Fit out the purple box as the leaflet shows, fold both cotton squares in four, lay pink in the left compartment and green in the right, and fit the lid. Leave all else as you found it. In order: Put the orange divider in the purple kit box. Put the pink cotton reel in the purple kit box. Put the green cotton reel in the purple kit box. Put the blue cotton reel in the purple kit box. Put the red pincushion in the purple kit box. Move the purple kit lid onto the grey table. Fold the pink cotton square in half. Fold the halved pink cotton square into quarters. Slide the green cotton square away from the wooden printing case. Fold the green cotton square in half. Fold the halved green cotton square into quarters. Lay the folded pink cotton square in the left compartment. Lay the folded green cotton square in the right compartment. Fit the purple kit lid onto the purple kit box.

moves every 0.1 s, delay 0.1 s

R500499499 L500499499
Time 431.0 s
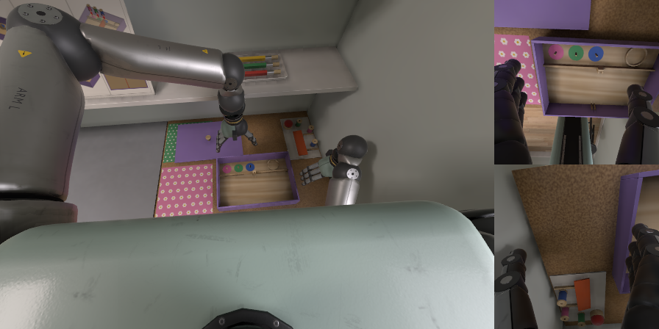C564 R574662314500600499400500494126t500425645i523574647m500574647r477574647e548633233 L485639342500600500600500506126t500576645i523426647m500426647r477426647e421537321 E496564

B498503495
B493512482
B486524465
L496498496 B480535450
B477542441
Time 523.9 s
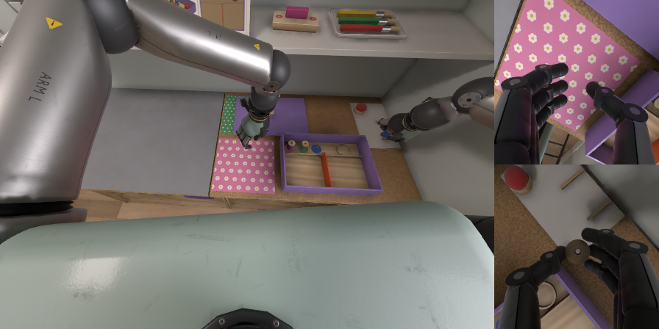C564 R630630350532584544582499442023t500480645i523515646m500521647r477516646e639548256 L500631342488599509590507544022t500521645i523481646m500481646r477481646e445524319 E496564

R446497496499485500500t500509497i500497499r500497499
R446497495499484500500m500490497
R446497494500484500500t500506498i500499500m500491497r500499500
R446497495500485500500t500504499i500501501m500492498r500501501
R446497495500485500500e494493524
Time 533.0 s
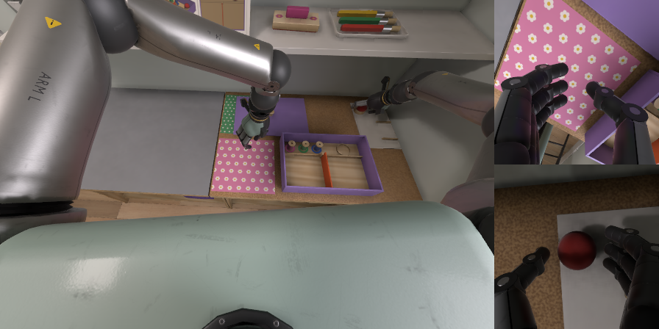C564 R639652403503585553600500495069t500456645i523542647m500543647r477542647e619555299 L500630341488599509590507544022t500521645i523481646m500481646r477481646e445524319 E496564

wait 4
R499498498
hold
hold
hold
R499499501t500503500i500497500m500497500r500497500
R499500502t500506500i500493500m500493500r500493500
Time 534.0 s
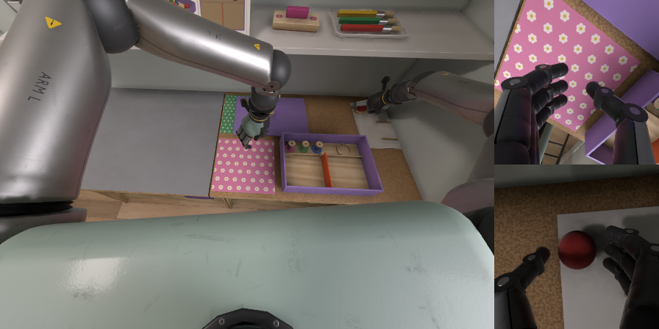C564 R639652404503584553600500495068t500456645i523542647m500542647r477542647e619555299 L500630341488599509590507544022t500521645i523481646m500481646r477481646e445524319 E496564

Rt500510500i500490500m500490500r500490500
Rt500512500i500489500m500489500r500489500
Rt500512500i500489500m500489500r500489500
Rt500505499i500497499m500497499r500497499
R499498499t500509498i500496499m500495499r500496499
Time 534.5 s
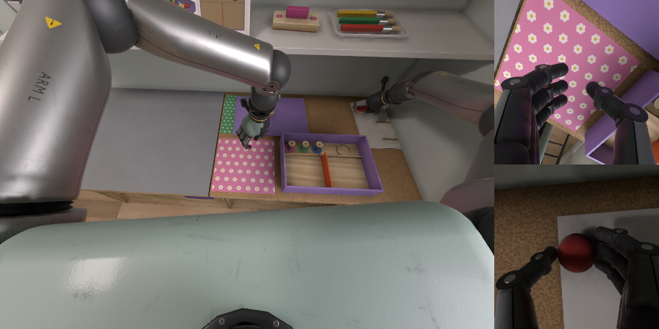C564 R639652404503585553600500495047t500467646i523528647m500532647r477529647e618555299 L500630341488599509590507544022t500521645i523481646m500481646r477481646e445524319 E496564

Rt500515495i500495498m500491497r500494498
Ri500494499m500489498
Rt500516495i500493498m500486497r500491498
Rt500514496i500495499m500485497
R499497497r500490498
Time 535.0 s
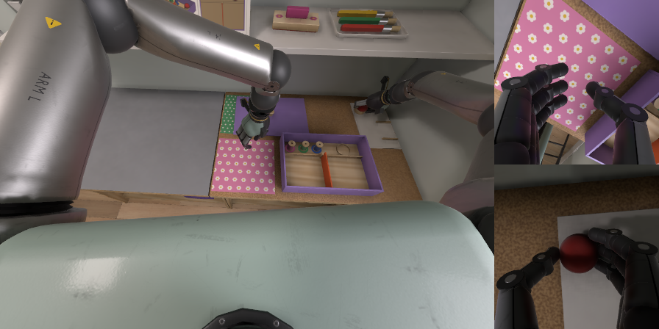C564 R639652404503585553600500495045t500471644i523521645m500533647r477529646e618555299 L500630341488599509590507544022t500521645i523481646m500481646r477481646e445524319 E496564

R499490489500502500500t500514497
R498482480500503500500
R497476472500504500500
R496475467500505500500
R493476461500506500500
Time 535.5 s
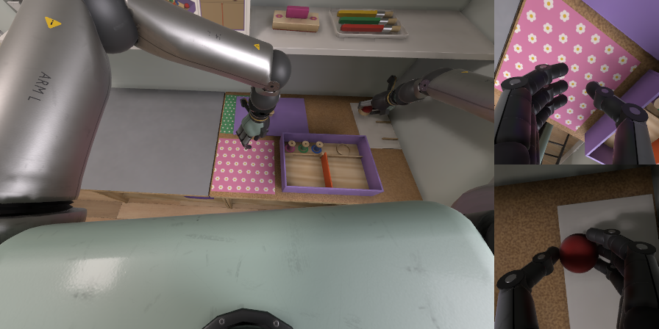C564 R638645395506584553599500489045t500470644i523520645m500533647r477528646e625550291 L500630341488599509590507544022t500521645i523481646m500481646r477481646e445524319 E496564

R490478455500506500500
R488479452500506500500
R485481453499504500500
R476486457499501500500
R467490461500497501500
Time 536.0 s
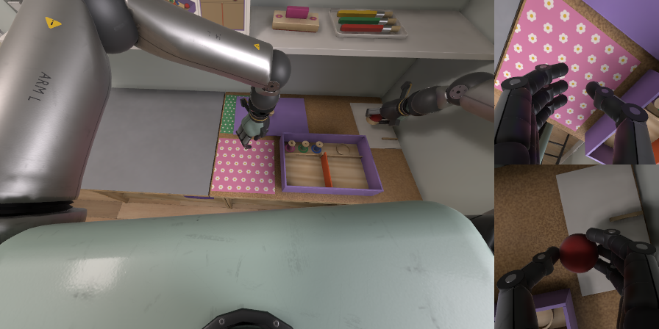C564 R630633370511584553598499480045t500470645i523520645m500533647r477528646e638547262 L500630342488599509590507544022t500521645i523481646m500481646r477481646e445524319 E496564

R462495464500495501500
R460497465500494500500
R460497466499493500500
R461498467499493500500
R468507474500495500500
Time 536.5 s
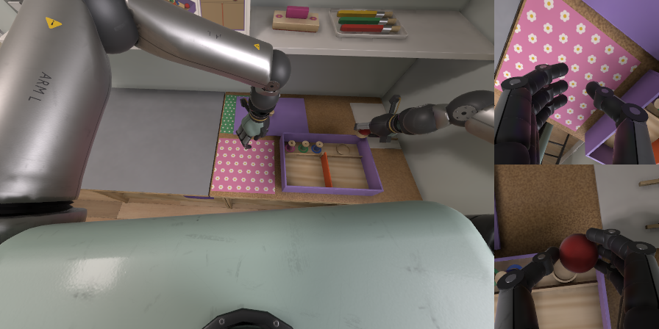C564 R609632351505584553600499491045t500470645i523520645m500533647r477528646e640549249 L500630342488599509590507544022t500521645i523481646m500481646r477481646e445524319 E496564

R477516481500496500500
R488523490
R496526496
R499526499
R499523499
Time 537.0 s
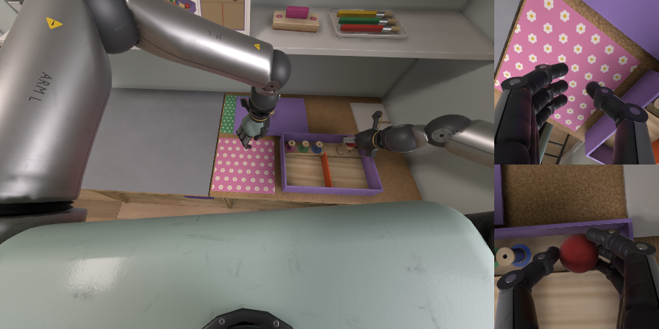C564 R603644346503585553600499495045t500470645i523520645m500533647r477528646e640549251 L500631342488599509590507544022t500521645i523481646m500481646r477481646e445524319 E496564

R499513499
hold
hold
Rm500485497r500508500
Rr500510501
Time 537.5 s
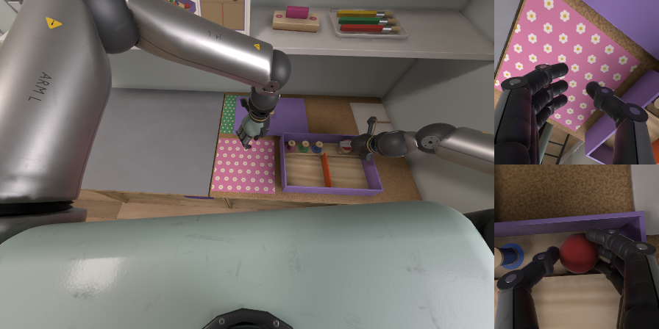C564 R603648346503584553600499495045t500470645i523520645m500533647r477528646e640550253 L500630342488599509590507544022t500521645i523481646m500481646r477481646e445524319 E496564

Rt500513497r500510501
Rm500487498r500509501
Rr500506500
hold
Rm500485497r500501499
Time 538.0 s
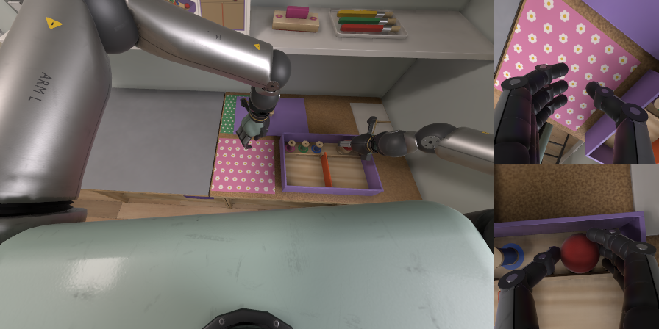C564 R603648346503584553600500495045t500472644i523521645m500535647r477542647e640550253 L500630342488599509590507544022t500521645i523481646m500481646r477481646e445524319 E496564

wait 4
R499500499
hold
hold
hold
R499502500
R500505500500500501500
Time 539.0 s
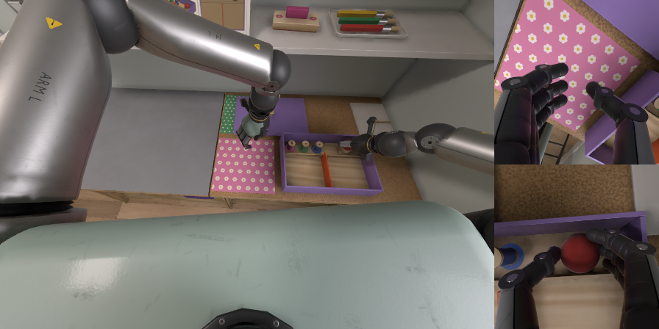C564 R603648346503584553600500495045t500472644i523521645m500535647r477542647e639550253 L500630342488599509590507544022t500521645i523481646m500481646r477481646e445524319 E496564

R500505500
R500505499
R499505498
R499505498
R499503499
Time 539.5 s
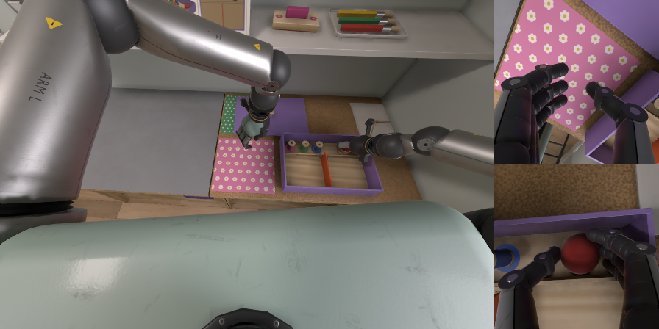C564 R603652346502585553600500495043t500473644i523520645m500534647r477542647e639550255 L500630342488599509590507544022t500521645i523481646m500481646r477481646e445524319 E496564

hold
hold
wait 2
Li500500501m500499500r500499500
Lt500508503i500488504m500492503r500488503
Lt500525505i500462504m500474505r500461504
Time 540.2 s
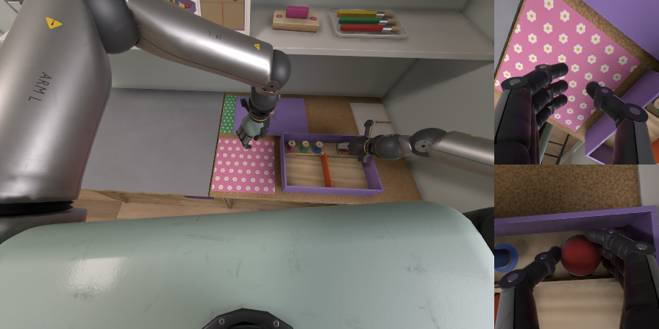C564 R603652347503585553600500495043t500473644i523520645m500534647r477542647e639550255 L500630342488599509590507544023t500521645i523480647m500481646r477481646e445524319 E496564

Lt500541504i500438494m500457503r500437495
Lt500545498i500433481m500455497r500433482
Lt500533495i500452479m500468495r500452479
Lt500520495
Lt500512496i500490492r500490492
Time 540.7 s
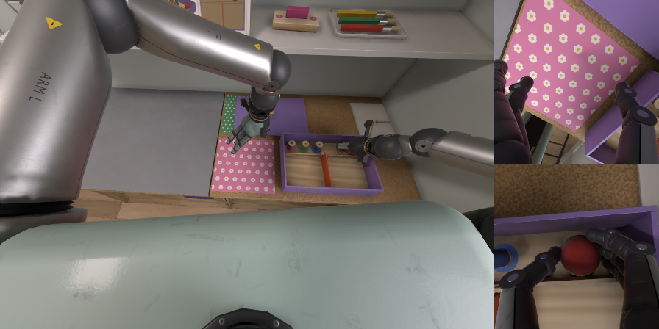C564 R603652347503585553600500495043t500473644i523520645m500534647r477542647e639550255 L500630342488599509590507544121t500568648i523403634m500430648r477403634e445524319 E496564

hold
Rt500508498m500489498 Lt500501499m500501500
Rt500503500m500496500 L501499503501502500500t500496500m500505500
Rt500499500i500501500m500501500 L503500508502504500500t500492500m500508500
Rr500501500 L504500510502505500500t500490499m500510499
